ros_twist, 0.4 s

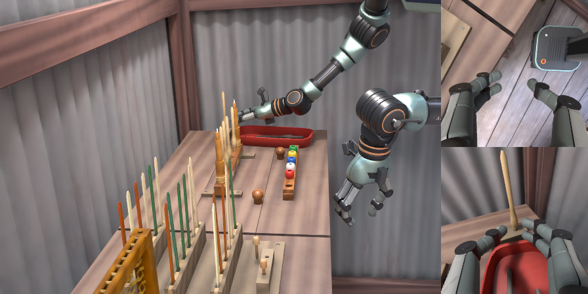R 362 -658 80, 66 -68 -31, -73 -68 -8, 23, tips 0 -20 145, 12 19 147, -12 19 147. L 429 160 107, 0 -22 -98, -100 0 0, 41, tips 0 30 146, 12 -28 147, -12 -28 146. Base. Camera 993 929 613, -31 -88 -35, -93 36 -7

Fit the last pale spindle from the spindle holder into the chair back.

right_twist: {linear: {x: 0.018, y: 0.022, z: -0.020}, angular: {x: -0.25, y: -0.01, z: -0.46}}
right_gripper: {position: 0.023}
right_thumb: {thumb_x: 0.000, thumb_y: 0.000, thumb_z: 0.000}
right_index: {index_x: 0.000, index_y: 0.000, index_z: 0.000}
right_middle: {middle_x: 0.000, middle_y: 0.000, middle_z: 0.000}
left_twist: {linear: {x: 0.000, y: 0.000, z: 0.000}, angular: {x: 0.00, y: 0.00, z: 0.00}}
left_gripper: {position: 0.041}
left_thumb: {thumb_x: 0.000, thumb_y: 0.000, thumb_z: 0.000}
left_index: {index_x: 0.000, index_y: 0.000, index_z: 0.000}
left_middle: {middle_x: 0.000, middle_y: 0.000, middle_z: 0.000}
cmd_vel: {linear: {x: 0.000, y: 0.000}, angular: {z: 0.000}}
